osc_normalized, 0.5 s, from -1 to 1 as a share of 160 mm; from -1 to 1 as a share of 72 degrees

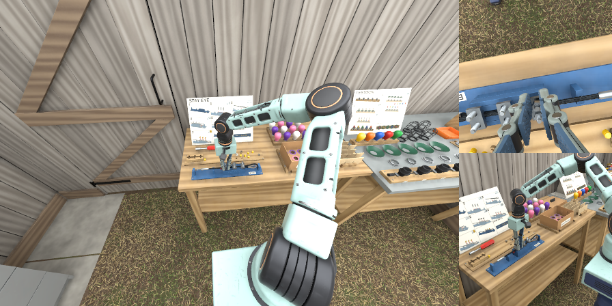R 508 87 82, 1 0 -100, -7 100 0, 14. Base. Camera -1 126 724, 68 -8 -73, -12 -99 0

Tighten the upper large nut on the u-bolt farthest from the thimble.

[0.022, 0.043, -0.001, 0.004, 0.003, -0.779, 0.87, 0.000, 0.000, 0.000]
